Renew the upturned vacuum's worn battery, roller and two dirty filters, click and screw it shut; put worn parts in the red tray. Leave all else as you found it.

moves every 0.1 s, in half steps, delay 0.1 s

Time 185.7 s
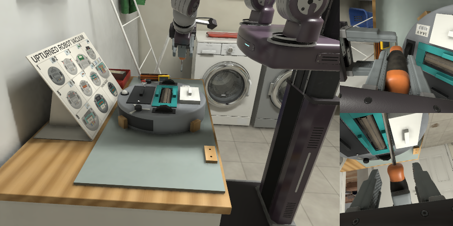C527 R515561475498571430600499496052e551459519 L514554473505575567485566427030e545451431

hold
hold
R503500501500500500460
R502500499500500500460
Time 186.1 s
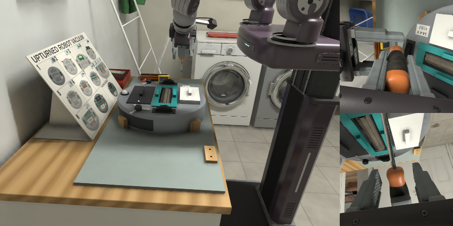C527 R515562475497571430600500496051e551460519 L514554473505575567485566427030e545451431

R502498499500500500460
R503498501500500500474
R503498501
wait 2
L500498500500500500522
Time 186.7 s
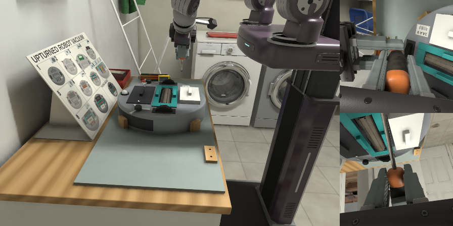C527 R515562474497571430600499496026e551460519 L514554473505574567485566427030e545451431

hold
L503500501
hold
L502490492
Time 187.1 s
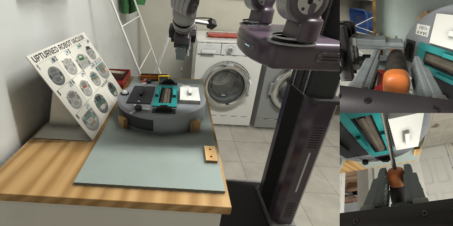C527 R515562474497571430600499496026e551460519 L514555473505574567485566427052e545451431

L502474477
L500456462
L498442449
L497440447
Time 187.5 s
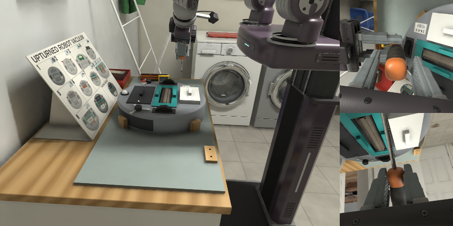C527 R515562474497571430600499496026e551460519 L514546466504574567485567427052e550446427

L500448455500500500500
L501466471
L501484487
hold
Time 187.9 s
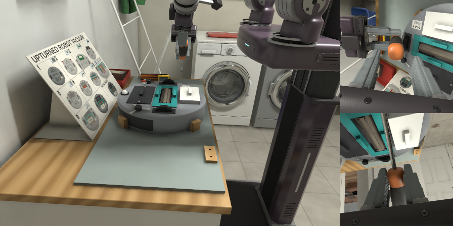C527 R515562474497571430600499496026e550460519 L513539459504574567485567427052e555442424

hold
hold
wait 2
L504498502
hold
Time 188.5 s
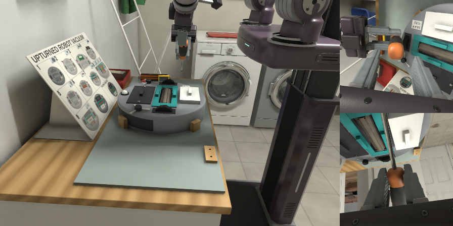C527 R515562474497571430600500496026e551460519 L514539459504574567485567427052e555442424

hold
hold
B500504500
B500515500
B500530500
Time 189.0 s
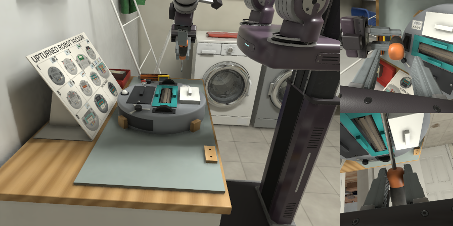C527 R515562474497571429600499496026e550460516 L514539459505575566485566427052e555442422

B500544500
B500553500
B500557500
B500555500
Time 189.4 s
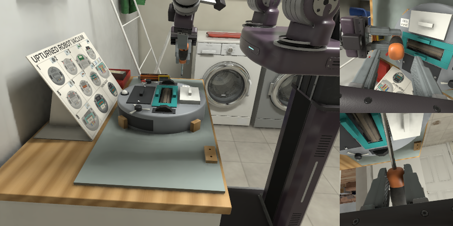C527 R514562453497571430600500496026e550460495 L513539438504574567485567427052e554442400

B500548500
B500537500
B500522500
hold
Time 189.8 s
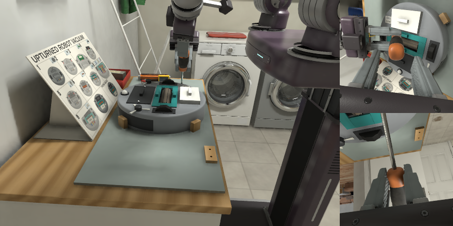C527 R513562434497571430600500496026e549460480 L512539419505574567485567427052e553442385

hold
hold
L502498499
hold
